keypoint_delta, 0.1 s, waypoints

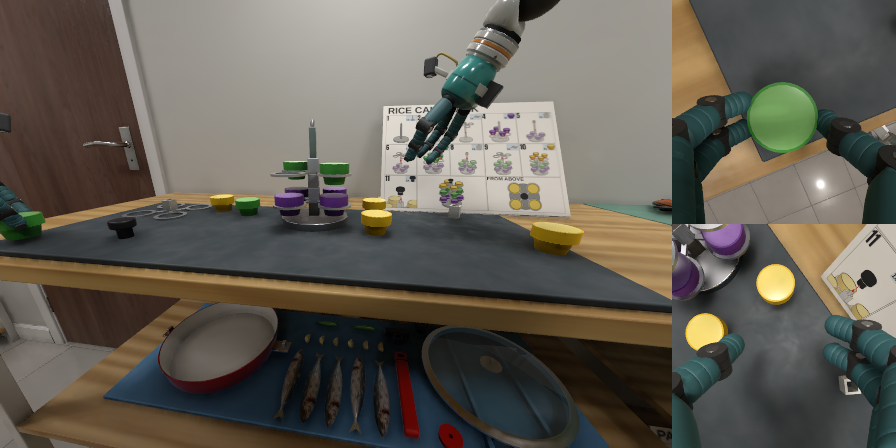R 155 0 431, -40 86 33, 65 0 76, 59, tips 0 -39 145, 12 38 147, -12 38 147. L -493 91 328, 20 94 29, 83 0 -56, 44, tips 0 31 145, 12 -31 147, -12 -30 147. Camera 141, 0 30 95, 100 0 0

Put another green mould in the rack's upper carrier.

R601565517478485506478484517t500500500i500500500m500500500 L582448507489500508513500491t500491498i500507499m500507499
